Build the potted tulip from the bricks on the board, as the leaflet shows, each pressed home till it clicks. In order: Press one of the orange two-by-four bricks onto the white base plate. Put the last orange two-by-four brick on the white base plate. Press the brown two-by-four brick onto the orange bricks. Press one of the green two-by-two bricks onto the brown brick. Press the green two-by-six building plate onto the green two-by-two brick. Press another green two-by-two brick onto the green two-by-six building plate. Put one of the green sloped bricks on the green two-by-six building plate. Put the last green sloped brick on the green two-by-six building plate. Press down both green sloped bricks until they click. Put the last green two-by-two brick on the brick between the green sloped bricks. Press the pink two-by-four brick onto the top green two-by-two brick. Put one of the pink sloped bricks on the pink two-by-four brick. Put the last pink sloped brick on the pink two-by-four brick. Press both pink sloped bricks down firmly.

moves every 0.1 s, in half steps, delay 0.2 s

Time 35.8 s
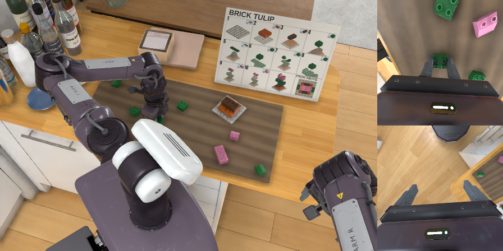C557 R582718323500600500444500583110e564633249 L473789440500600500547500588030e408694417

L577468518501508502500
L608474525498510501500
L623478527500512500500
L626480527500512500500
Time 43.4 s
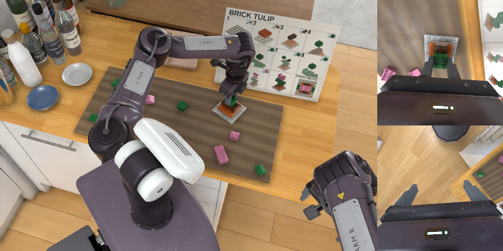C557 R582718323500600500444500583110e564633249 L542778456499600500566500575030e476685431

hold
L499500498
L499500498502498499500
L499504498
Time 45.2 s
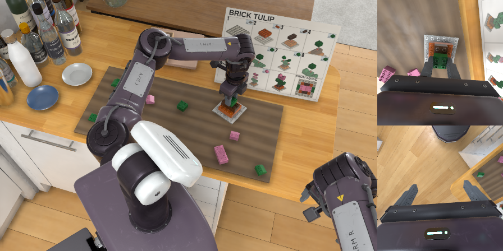C557 R582718322500600500444500583110e564633249 L542779456500600501565499576030e477685431

hold
hold
L496500498
L496492498
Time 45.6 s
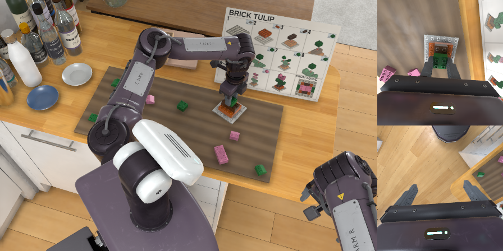C557 R582718323500600500444500583110e564633249 L542779456500600501565500576030e476685431

L499490498
hold
hold
hold
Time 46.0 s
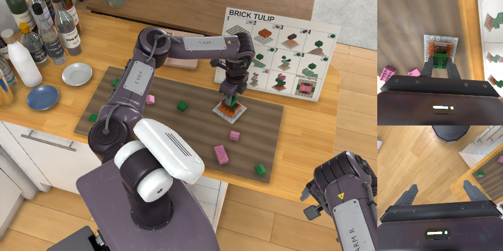C557 R582718323500600500444500583110e564633249 L542778456500600501566500576030e476685431

hold
hold
L499500498499502498500
L496500498
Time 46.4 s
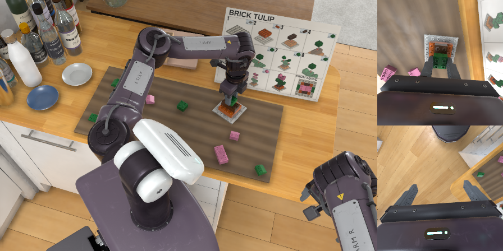C557 R582718323500600500444500583110e564633249 L542777456500600501566500576030e476685431

L496502498e510496496
L498504497
L501502497500500500500
L501502497
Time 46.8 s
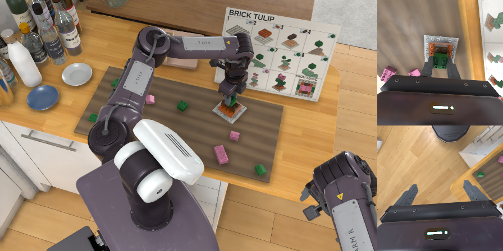C557 R582718323500600500444500583110e564633249 L542778456500600500566500575030e475684431

L498502497
L496502498
L496508498
L498514497
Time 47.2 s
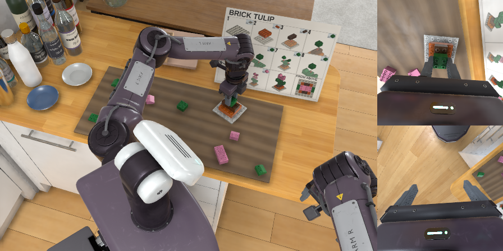C557 R582718323500600500444500583110e563633249 L542779456501600500566500575030e476684431

L498516497
L498518497
hold
L496514498
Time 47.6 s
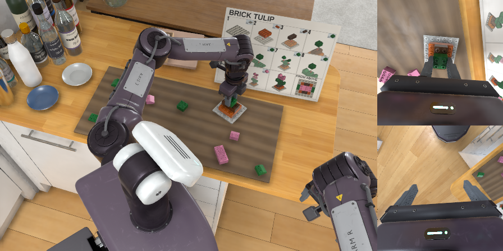C557 R582718323500600500444500583110e563633249 L542780456501600500566499575030e476685431

L496508498
L496502498
L498500497
hold
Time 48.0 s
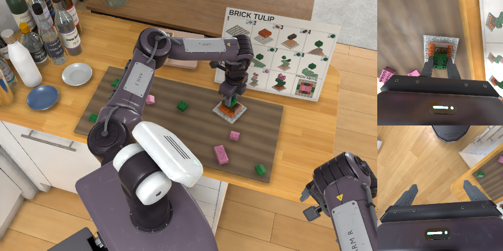C557 R582718323500600500444500583110e563634249 L542780456501600500566499575030e476685431

hold
hold
L496500498500500500515
L496500498500500500513
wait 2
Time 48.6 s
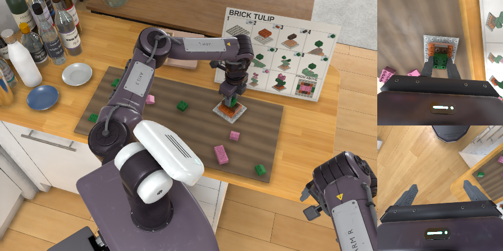C557 R582718323500600500444500583110e563634249 L542780456501600500566500575030e476685431

hold
hold
L501494497
L500474496
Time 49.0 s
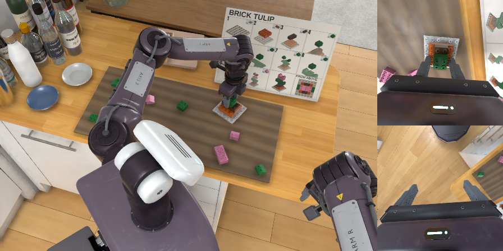C557 R582718323500600500444500583110e563634249 L542780456500600500566500575043e476685431

L495454496
L470460493500498500500
L439478489500494500504
L405494488500492500500
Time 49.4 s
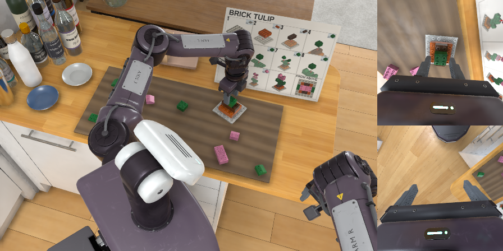C557 R582718323500600500444500583110e563633249 L541774456501600500566499575043e474683431

L383502486498490501500
L374506484498488501500e387510497
L373510482500490500500e383514486
L375514481500490500500e388520476
